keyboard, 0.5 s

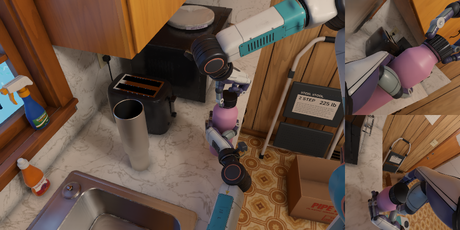R 149 504 589, 0 100 0, 82 0 57, 55, tips 3 11 122, 24 80 123, 8 82 124, -8 29 65, -18 31 56. L 155 619 604, 48 0 88, 88 0 -48, 65, tips 16 -11 122, 21 -99 120, 3 -83 123, -13 -86 120, -29 -99 100. Camera 809, -3 70 71, 100 4 0

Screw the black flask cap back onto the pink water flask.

R> d3 r19 w1 q11 z27 thumb 9 -8 1 index 0 14 -2 middle -1 13 -1 ring -1 2 6 little -1 1 9 L> f27 x15
